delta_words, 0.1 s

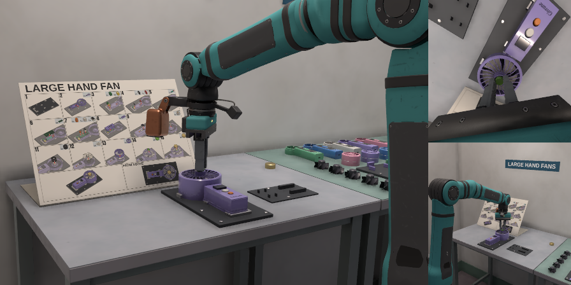R -24 291 1160, 0 100 0, -23 0 -97, 17. Camera 373, 0 20 98, 100 -2 0

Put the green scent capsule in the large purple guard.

R left 1 down 2 near 1 close 4
